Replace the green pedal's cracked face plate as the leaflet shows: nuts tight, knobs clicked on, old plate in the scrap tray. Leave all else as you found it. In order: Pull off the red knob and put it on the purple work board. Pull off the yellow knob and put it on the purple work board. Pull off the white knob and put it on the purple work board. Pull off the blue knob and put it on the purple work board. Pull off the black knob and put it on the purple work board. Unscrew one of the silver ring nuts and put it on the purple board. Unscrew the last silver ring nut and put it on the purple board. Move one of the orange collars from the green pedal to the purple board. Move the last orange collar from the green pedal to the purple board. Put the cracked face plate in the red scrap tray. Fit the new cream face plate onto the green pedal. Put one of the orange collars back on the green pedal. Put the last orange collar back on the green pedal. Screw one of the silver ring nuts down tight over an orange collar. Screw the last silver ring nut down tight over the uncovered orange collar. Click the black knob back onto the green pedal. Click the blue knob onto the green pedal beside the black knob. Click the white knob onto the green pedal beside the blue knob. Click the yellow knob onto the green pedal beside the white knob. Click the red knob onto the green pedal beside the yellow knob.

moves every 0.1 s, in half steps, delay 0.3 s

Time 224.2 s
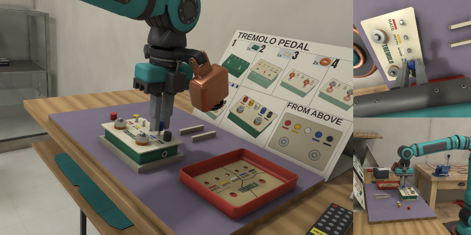C520 R498562396500600500578500563015

R499514498
hold
hold
R499504498
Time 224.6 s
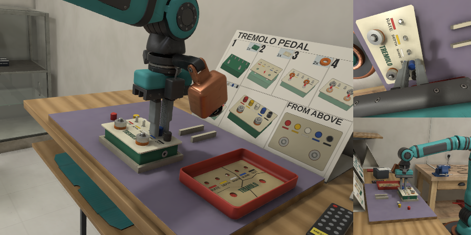C520 R498564396500600500578499563015

R499496498
R499494498
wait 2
R499494498500500500513
hold
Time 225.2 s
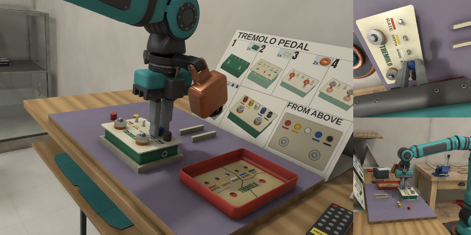C520 R498564396500600500578500563015

hold
hold
R499496498
R499484498
R498470501
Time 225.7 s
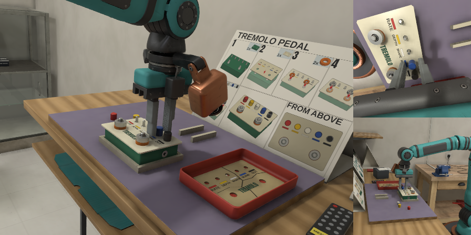C520 R498563396500600500578500563028

R493458517
R487454537
R478470569
R470490597
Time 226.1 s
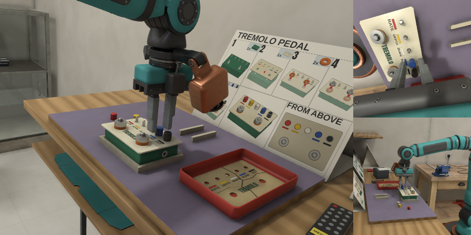C520 R498560396500600500578500563028

R465512612
R463526616
R465536607
R469540593
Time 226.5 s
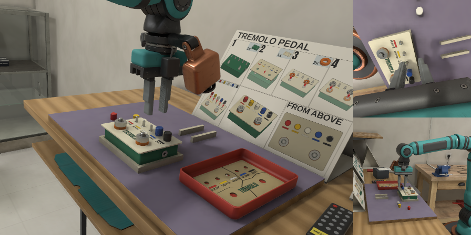C520 R494556409500600500578500563028

R476542571
R483540551
R491530526
R495520510
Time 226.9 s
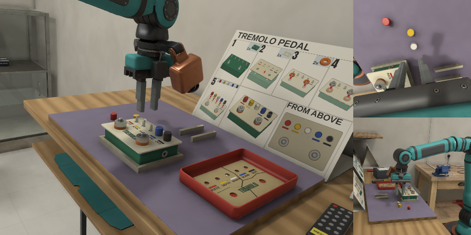C520 R488563427500600499578500563028

R498510501
hold
hold
hold
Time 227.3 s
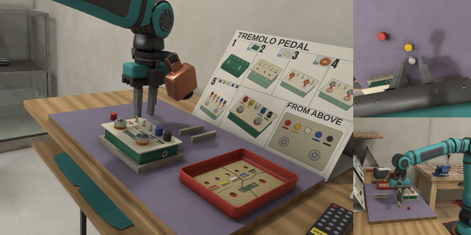C520 R487568432500600500578500563028

hold
hold
hold
R499496496
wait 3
R500506497
R500514497
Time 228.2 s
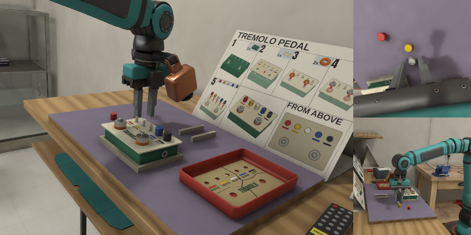C520 R487569432500600500578500563028

R499522496
R497524497
R499518498
R499512498
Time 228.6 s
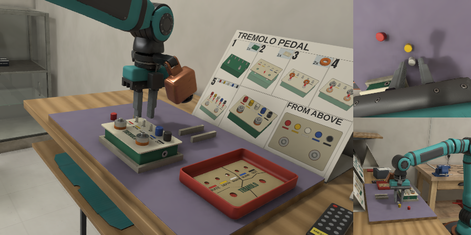C520 R487570432500600500578500563028

hold
hold
hold
R500498497500500500472
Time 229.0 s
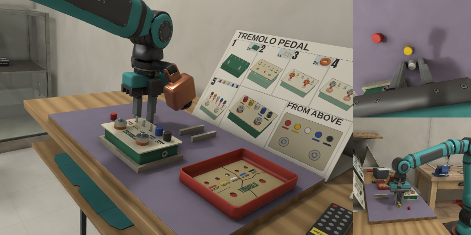C520 R487574432500600500578500563028

hold
hold
hold
hold
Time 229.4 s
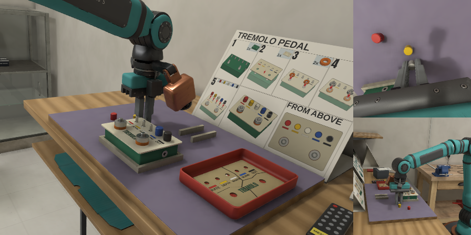C520 R487574432500600500578500563015

hold
R499484498
R499472496
R501454489
R505444475
R511436451
R514436427
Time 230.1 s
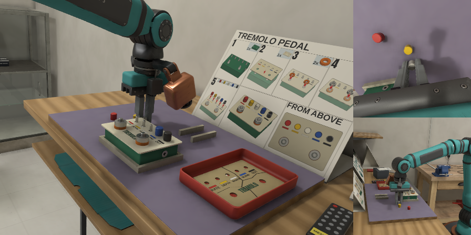C520 R487573432500600500578500563015

R518442408
R520450398
R520464398
R520478404
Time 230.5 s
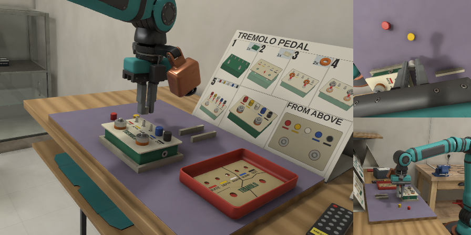C520 R488563425500600500578500563015

R517496422
R513512444
R505518469
R503516485
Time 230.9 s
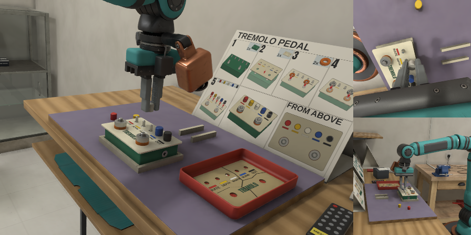C520 R492556408500600500578500563015

R500508494
hold
hold
hold
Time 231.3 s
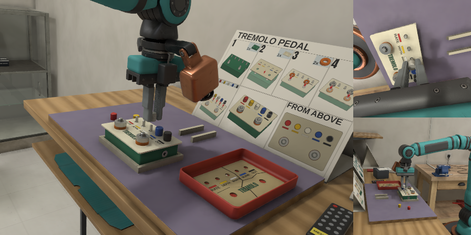C520 R494559401500600500578500563015

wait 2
R497504500
R497510500
R497518500
R499522498
R499522498
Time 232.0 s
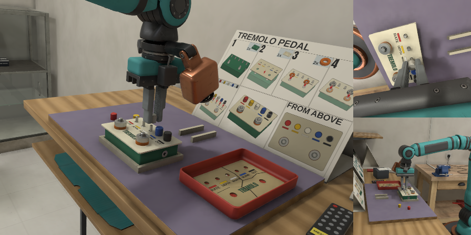C520 R494559401500600500578500563015

R499520498
R499514498
R500512497
R500512497
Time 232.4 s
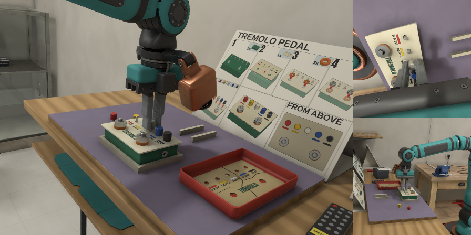C520 R493563401500600500578500563015

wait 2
R499504498
R499496498
R499494498
hold
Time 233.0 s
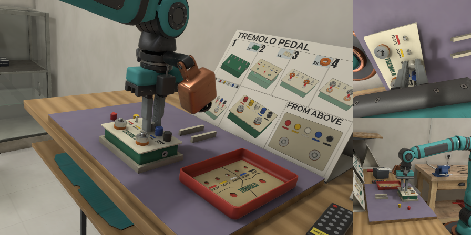C520 R493564401500600500578500563015

hold
R500494497502500499513
hold
hold
R499498498
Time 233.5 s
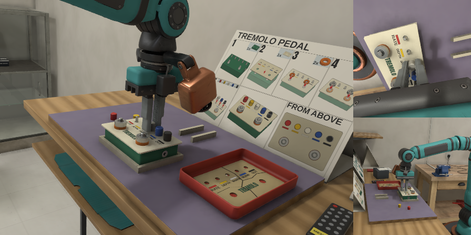C520 R493564401500600500578500563015

R499496498
R499484498
R498470501
R493456517
R486454539
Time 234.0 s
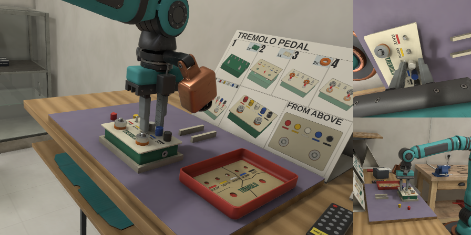C520 R493563401500600500578499563028

R475468572
R467488600
R460510616
R460526619
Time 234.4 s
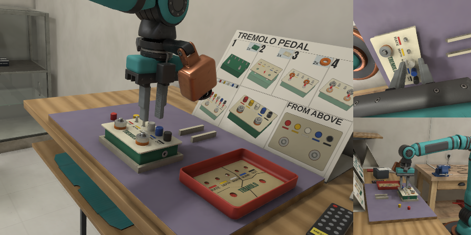C520 R493558404501600500578499563028

R462536609
R467542597
R473542573
R481540551
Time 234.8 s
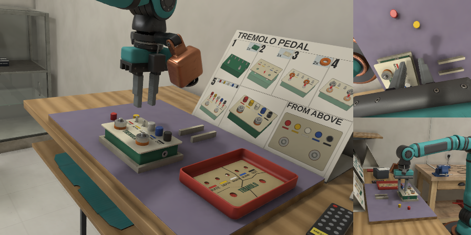C520 R487558423501600500578500563028

R489532528
R495520510
R498510501
hold
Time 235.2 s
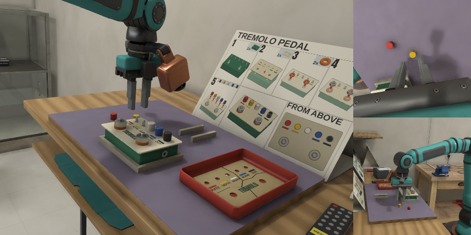C520 R482566437501600500578500563028

hold
hold
R500504497
R500512497
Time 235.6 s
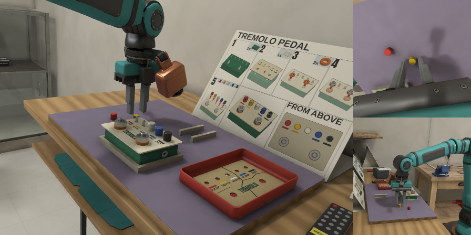C520 R482569439500600500578500563028

R500522497
R499524498
R499520498
R497512497
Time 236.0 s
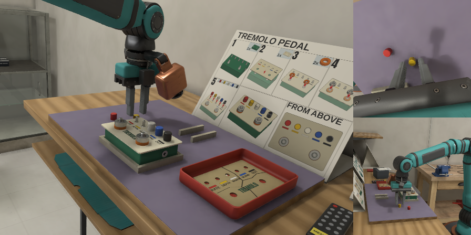C520 R482570439500600500578499563028

hold
R500500497
R500498497
R500498497500500500472
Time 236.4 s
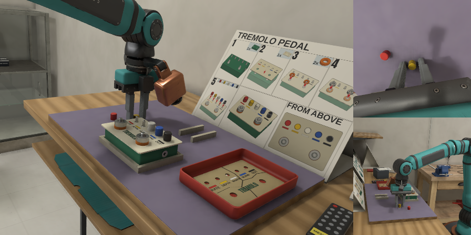C520 R482574439500600500578500563028

hold
hold
hold
hold
hold
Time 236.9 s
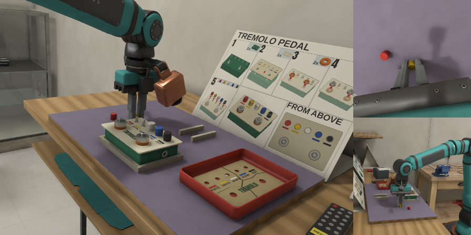C520 R482574439500600500578500563015

R499486498
R499472496
R504460483
R507452465
R513448441
R517446422
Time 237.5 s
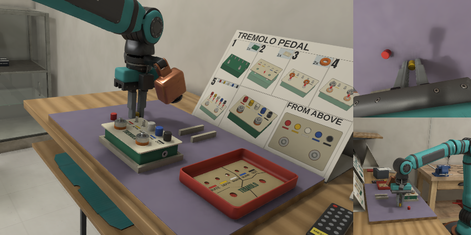C520 R482572439500600500578500563015

R521450408
R523454401
R521462402
R521470408
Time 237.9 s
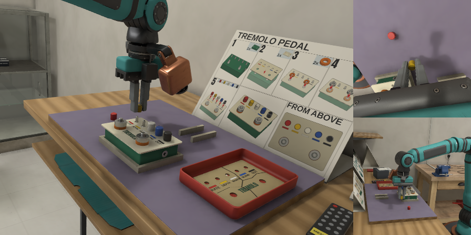C520 R484563429500600501578499563015

R516486423
R513498441
R507508465
R503510482
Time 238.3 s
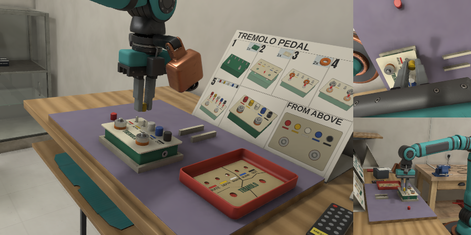C520 R488558413500600501578499563015

R500508494
hold
hold
hold
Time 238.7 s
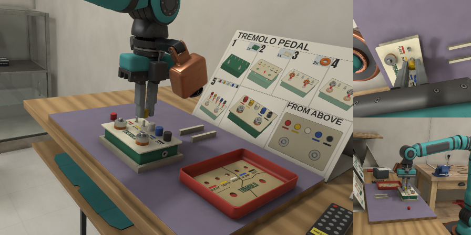C520 R489559407500600500578500563015

R499502498
R499508498
R499516498
R499522498
R499524498
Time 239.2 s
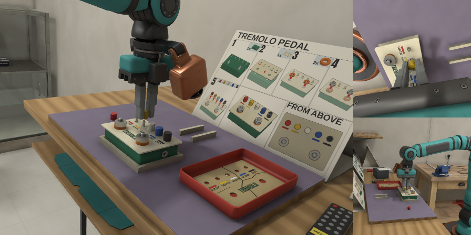C520 R489560407500600500578500563015

R499522498
R499514498
R499512498
hold
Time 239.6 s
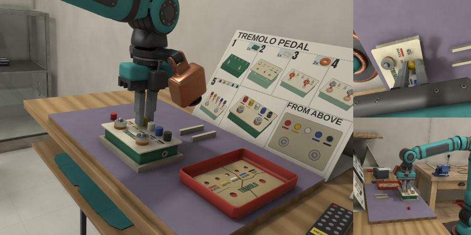C520 R489564407500600500578500563015

hold
R499504498
R499496498
R499494498
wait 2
R499494498500500500513
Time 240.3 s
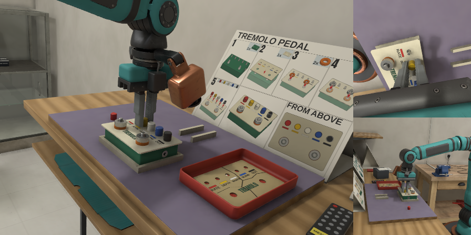C520 R489564407500600500578500563015

hold
hold
hold
R500496497
R500484497
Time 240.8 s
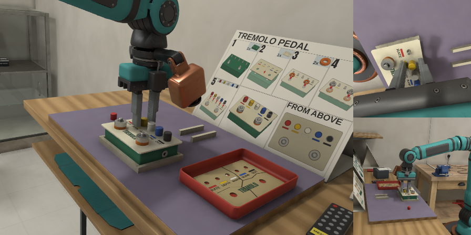C520 R489564407500600500578500563028

R497472500
R485466516
R470470536
R454482563
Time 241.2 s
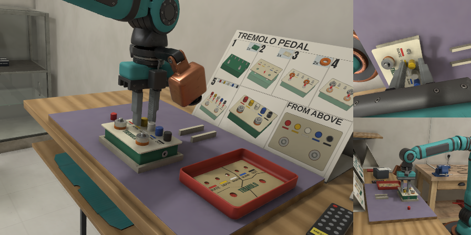C520 R489562407500600500578500563028

R441496582
R432510593
R431520594
R434526589
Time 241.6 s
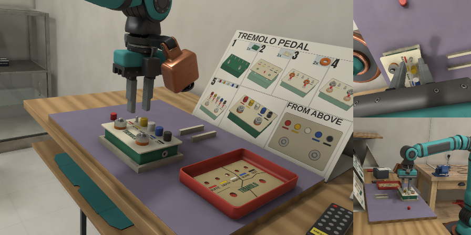C520 R484558414500600500578500563028

R442530579
R454534560
R468534543
R481526521
